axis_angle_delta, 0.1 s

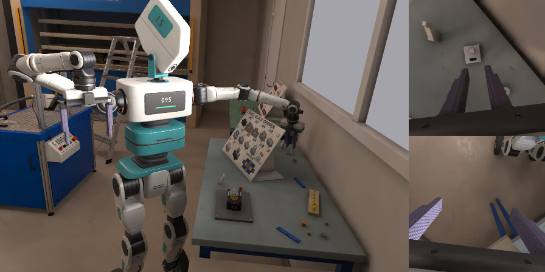R 284 -370 324, 0 0 -100, 0 100 0, 128. L 265 791 72, -8 24 -97, 95 30 -1, 30. Base. Camera 1261 -598 678, -76 56 -33, 58 82 6

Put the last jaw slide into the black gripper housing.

right position: 0.0 0.0 0.0
left position: -1.6 3.5 -1.5; rotation: 0.97 0.26 0.01 2.7
base: 0.0 0.0 0.0
